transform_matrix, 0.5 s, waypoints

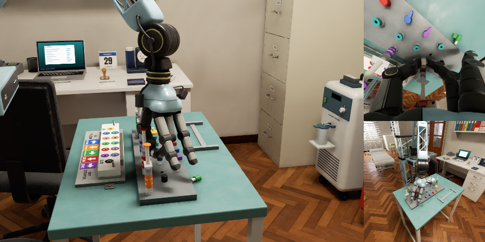R 567 -368 74, -8 -7 -99, 46 -89 3, 8, tips 0 -18 176, 30 103 173, 0 14 178, -30 106 172. Camera 395 -1228 466, 25 91 -34, 96 -27 -1
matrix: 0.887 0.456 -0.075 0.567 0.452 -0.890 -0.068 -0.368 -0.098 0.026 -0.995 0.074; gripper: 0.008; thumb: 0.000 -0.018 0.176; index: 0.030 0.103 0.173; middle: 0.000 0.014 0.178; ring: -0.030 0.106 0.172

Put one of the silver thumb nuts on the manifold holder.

matrix: 0.887 0.456 -0.069 0.563 0.452 -0.889 -0.072 -0.355 -0.094 0.032 -0.995 0.136; gripper: 0.000; thumb: 0.000 -0.010 0.173; index: 0.030 0.109 0.169; middle: 0.000 0.002 0.173; ring: -0.030 0.109 0.169
